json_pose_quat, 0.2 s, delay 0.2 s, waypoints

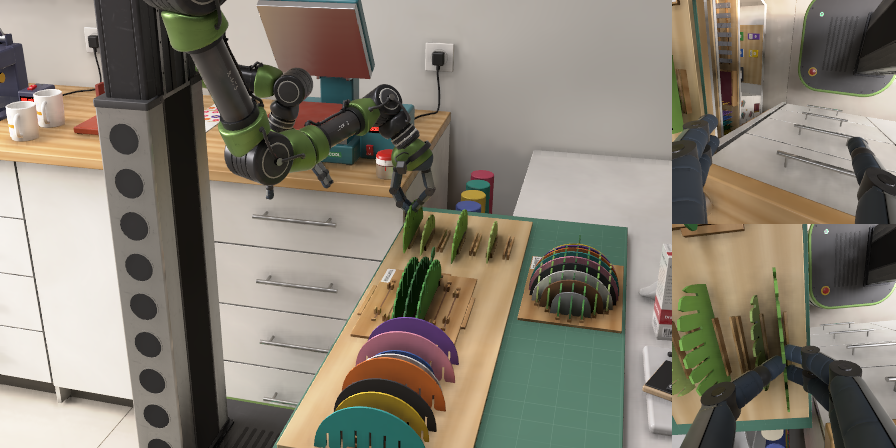R 380 214 97, 1 0 -100, -100 0 -1, 0, tips 0 -7 144, 12 7 146, -12 7 146. L 110 223 111, 31 0 -95, -95 0 -31, 126, tips 0 75 145, 12 -74 147, -12 -74 147. Base. Camera 768 -1591 859, -27 87 -40, 96 29 -2
{"right": {"position": [0.380, 0.214, 0.097], "rotation": [0.004, -0.708, 0.706, -0.004], "gripper": 0.000, "thumb": [0.000, -0.007, 0.144], "index": [0.012, 0.007, 0.146], "middle": [-0.012, 0.007, 0.146]}, "left": {"position": [0.110, 0.223, 0.111], "rotation": [0.110, -0.699, 0.698, -0.111], "gripper": 0.126, "thumb": [0.000, 0.075, 0.145], "index": [0.012, -0.074, 0.147], "middle": [-0.012, -0.074, 0.147]}, "base": [0.000, 0.000, 0.000]}

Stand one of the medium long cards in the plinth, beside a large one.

{"right": {"position": [0.377, 0.119, 0.107], "rotation": [0.039, -0.707, 0.705, -0.042], "thumb": [0.000, 0.009, 0.135], "index": [0.012, -0.007, 0.139], "middle": [-0.012, -0.006, 0.139]}, "left": {"rotation": [0.114, -0.697, 0.699, -0.111]}, "base": [0.000, 0.000, -0.001]}
